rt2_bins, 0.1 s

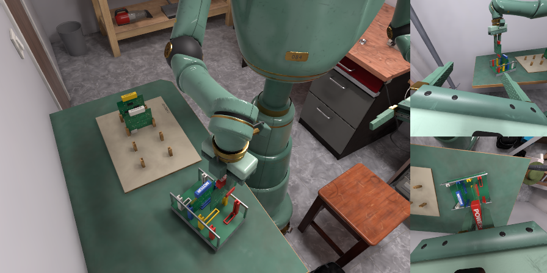R 476 -157 249, -1 0 -100, 59 81 -1, 13. L 342 229 322, 61 -78 -15, -76 -53 -37, 110. Base. Camera 820 -164 810, -64 -8 -76, -12 99 0

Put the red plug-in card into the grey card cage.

0 130 130 127 129 127 127 255 128 128 128 128 128 128 0 128 128 128
